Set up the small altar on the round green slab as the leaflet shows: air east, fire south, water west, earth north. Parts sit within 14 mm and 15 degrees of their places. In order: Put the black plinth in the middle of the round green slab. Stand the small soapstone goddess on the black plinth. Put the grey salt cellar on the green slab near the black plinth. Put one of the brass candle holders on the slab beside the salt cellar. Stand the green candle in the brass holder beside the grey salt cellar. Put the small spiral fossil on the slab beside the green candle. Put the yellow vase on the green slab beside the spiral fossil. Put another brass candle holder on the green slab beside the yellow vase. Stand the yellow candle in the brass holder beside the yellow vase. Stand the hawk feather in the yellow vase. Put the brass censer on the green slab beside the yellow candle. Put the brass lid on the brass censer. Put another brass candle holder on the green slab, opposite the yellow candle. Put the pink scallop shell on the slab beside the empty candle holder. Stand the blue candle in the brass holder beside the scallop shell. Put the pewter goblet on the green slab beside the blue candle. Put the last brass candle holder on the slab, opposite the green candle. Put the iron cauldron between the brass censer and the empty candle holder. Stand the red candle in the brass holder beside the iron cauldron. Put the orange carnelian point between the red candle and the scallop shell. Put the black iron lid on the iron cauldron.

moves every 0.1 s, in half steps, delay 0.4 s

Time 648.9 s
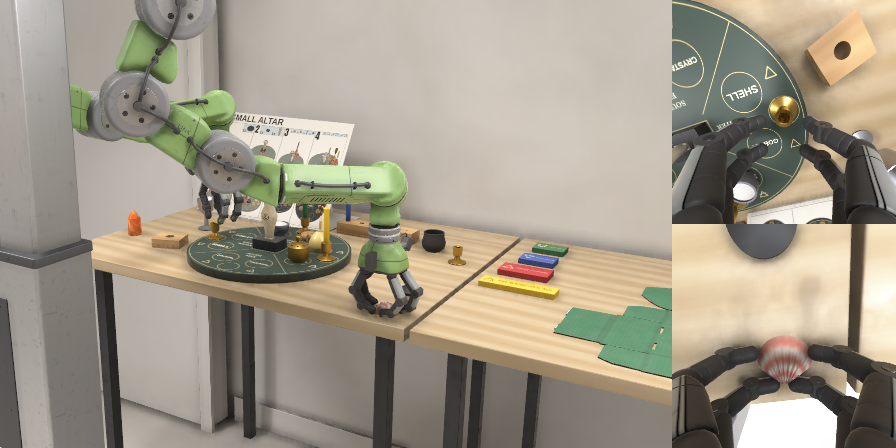C515 R523641602501600502581500441047t518468630i518531630m482512629r482488629e452563574 L431622709500600500435500576038t518527646i518473647m482474646r482527646e380555651

R497504499493500504500
R497500499482500512500t500503500i500495499m500498499r500501499
R500496500472500520500
R501496502469500522500i500496499r500502499 L500500500
R500498500476500518500t500501501i500497500m500499499
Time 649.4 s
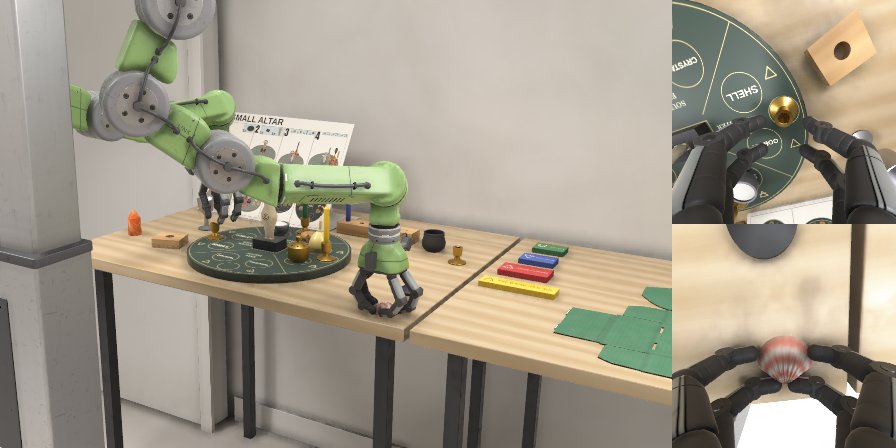C515 R523641602500600501581500441046t518469630i518530630m482511629r482490629e452563574 L431622709500600500435500576038t518527646i518473647m482474646r482527646e380555651

R497502499487500509500r500502499
R496504497
hold
hold
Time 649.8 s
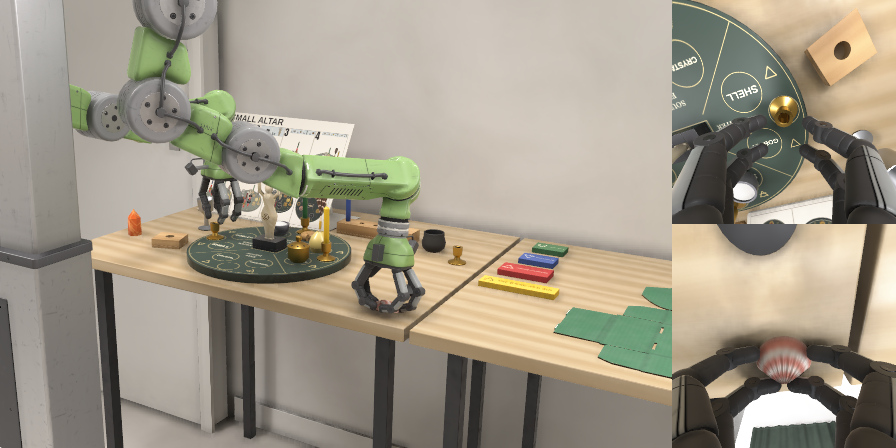C515 R523640602487598483581500441044t518470630i518530629m482511629r482489629e463559581 L431622709500600500435500576038t518527646i518473647m482474646r482527646e380555651

hold
R496494497502500499500 L483494502500498500500t500503500i500497500m500496500r500503500
R496482497504500495500 L463486507500496500500t500509500i500491500m500491500r500509500
R495472496513500491500 L433478511500494500500t500509500i500491500m500490500r500510500
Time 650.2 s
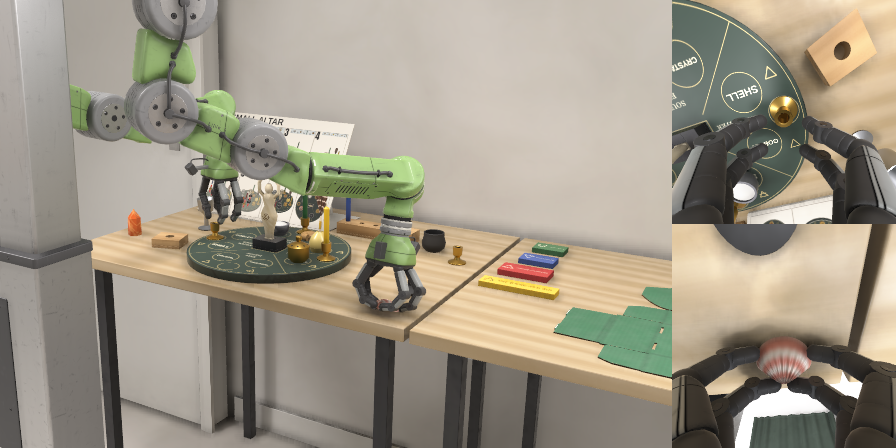C515 R523640602486597481581500441044t518470630i518530629m482511629r482489629e464559582 L431622709500600500435500576038t518527646i518473647m482474646r482527646e380555651

R495464496519500485500 L407470514500492500500i500493500
R493466495521500484500 L394466514500490500500e452508487
R493470499519500485500r500501500 L389464517500488500500e455508488
R486478517511502492500 L390466519498488501500
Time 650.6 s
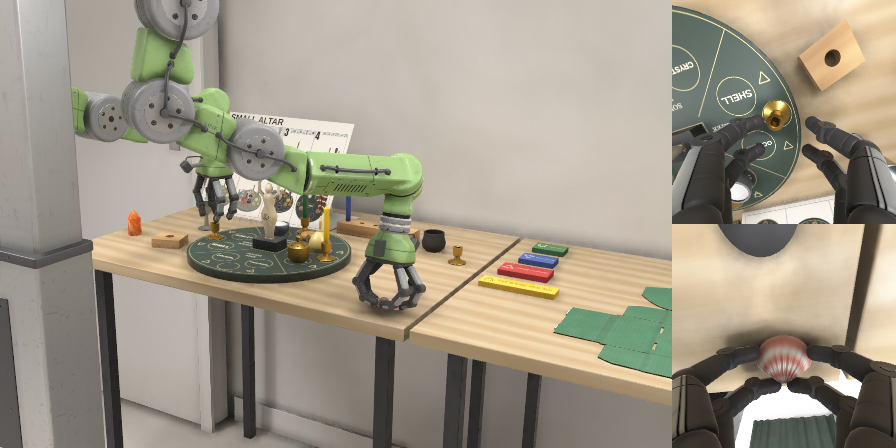C515 R523637602490598486581500441045t518469631i518530630m482511629r482489629e460559579 L424619710500600500433500575052t518535646i518466647m482467646r482534647e375556649

R476484540504504498500 L391468521498490501500
R458482569500506500500 L397476520499490503500
R441474593500508500500 L407484517499490503500
R429470604500508500500m500500501 L432498512
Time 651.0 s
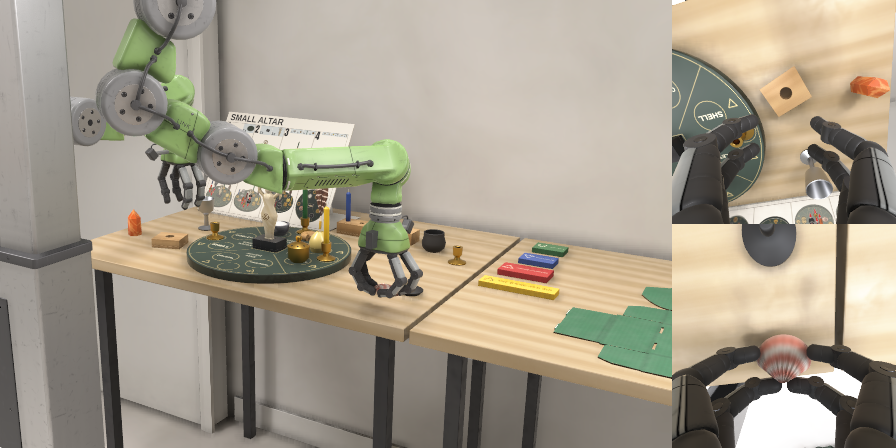C515 R522632602499600498581500441045t518470631i518530630m482510629r482490629e452559575 L404613713501600501428500570057t518537646i518463647m482463646r482537646e367557646

R426470606501508502500 L460512506500496500500
R421472602501508502500 L482512501
R414474597503506501500
R403480585503504501500
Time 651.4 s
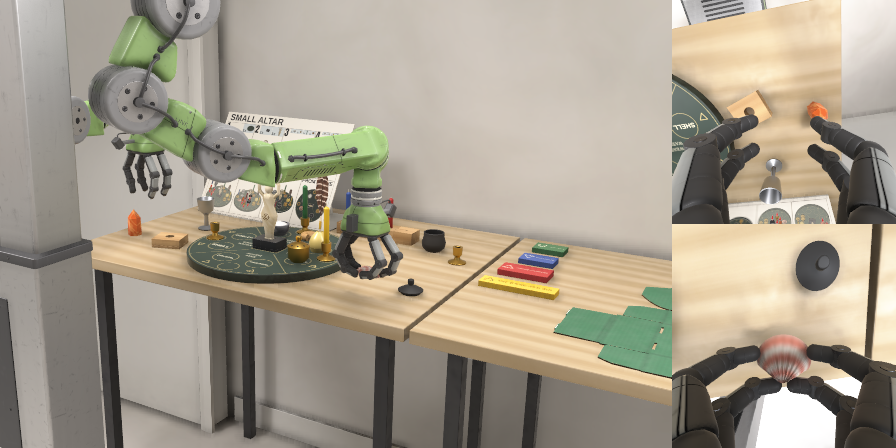C515 R512627618500600498578499437045t518470631i518530630m482510629r482490629e449559576 L384608717501600500424500565057t518537646i518463647m482463646r482537646e359557645

R390484574501504502500
R378490557501502502500
R373494542501498502500
R367500524501496502500
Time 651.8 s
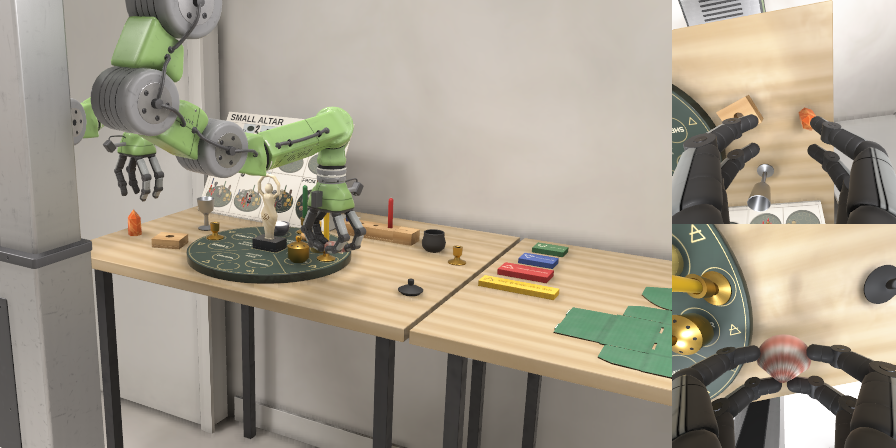C515 R492621642500600499574499433045t518469631i518530630m482510629r482490629e445558581 L380610718501600500423501564057t518537646i518463647m482463646r482537646e358557644

R365504512501494502500
R367508506502494504500
R368510504502492504500
R366514500499490503500
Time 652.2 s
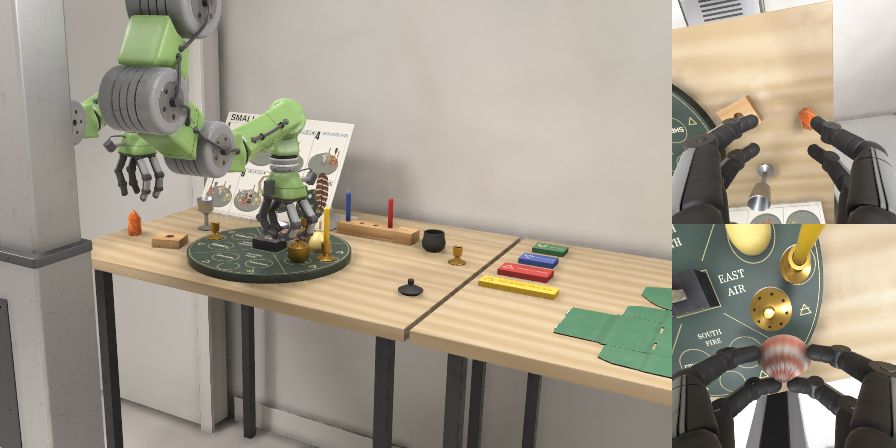C515 R470620651501600498574498433045t518469631i518530630m482510629r482490629e441559581 L380610718500600500423500564057t518537646i518463647m482463646r482537646e358557644

R368516499499486503500
R371520497502482504500
R380524493502480504500
R408518491499484503500
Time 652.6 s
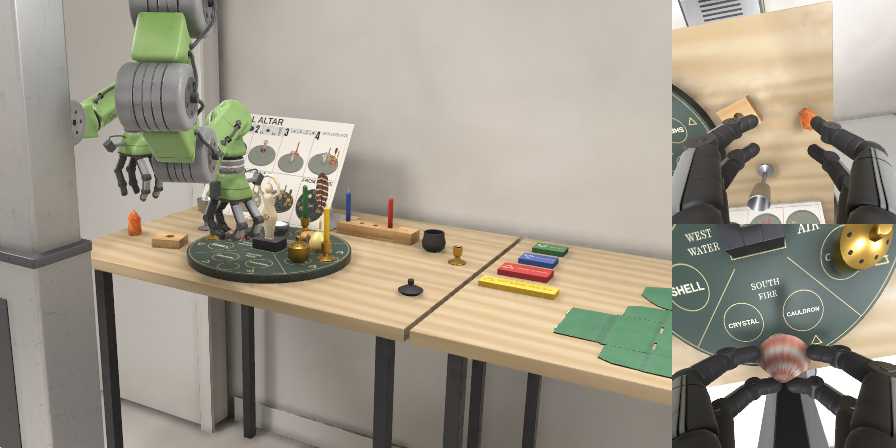C515 R438622653501600499578499438045t518469631i518530630m482510629r482490629e436561577 L380610718500600500423500564057t518537646i518463647m482463646r482537646e358557644

R440512494499490503500
R470506496
R492502498501498502500t500502498m500500499r500500501
hold
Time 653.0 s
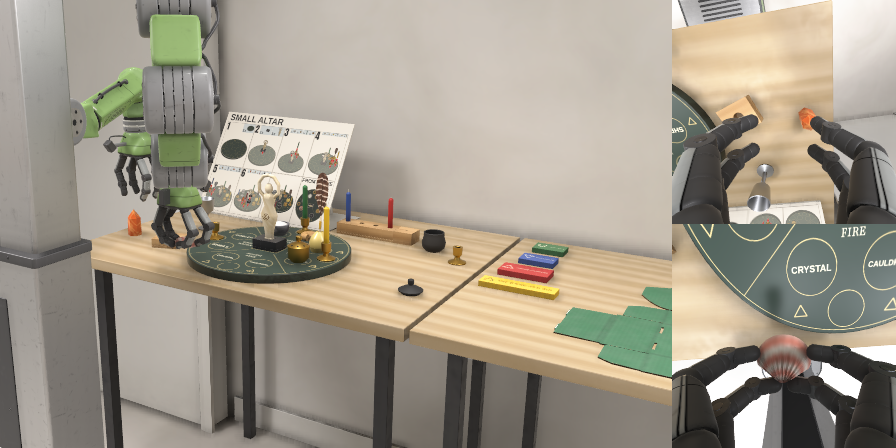C515 R413626652501600499586499448045t518469631i518530630m482510629r482490629e433564578 L380610718500600500423500564057t518537646i518463647m482463646r482537646e358557644

R501500497
hold
hold
hold
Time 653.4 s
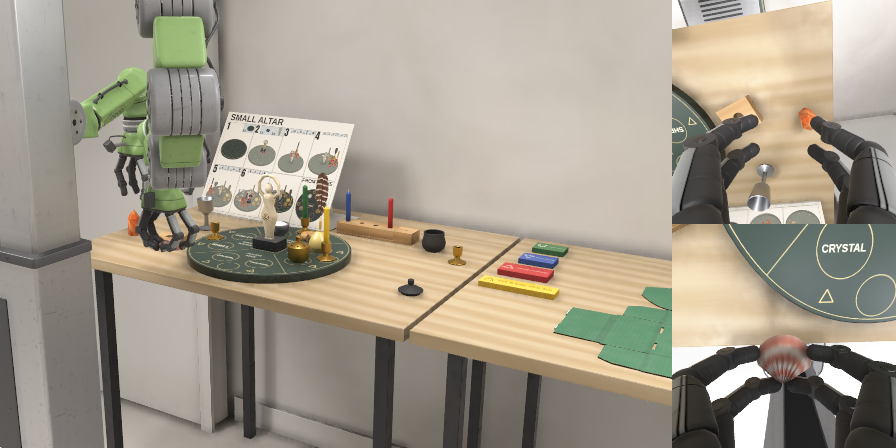C515 R410627652500600499587499450044t518470630i518530630m482510629r482489630e432564579 L380610718501600500423500564057t518537646i518463647m482463646r482537646e358557644

R501500497
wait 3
B503500500
B511500500
B523500500
B535499500
